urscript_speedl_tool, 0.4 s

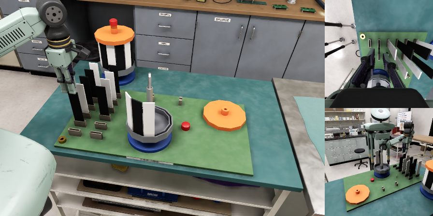R -288 495 678, 0 100 0, 16 0 99, 21. Base. Camera 693, 2 65 76, 100 -3 0

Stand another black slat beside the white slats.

speedl(in_tool([-0.003, 0.001, 0.067, 0.00, 0.00, 0.00]), a=5)
rq_move(210)
set_base([0.000, 0.000, 0.000])
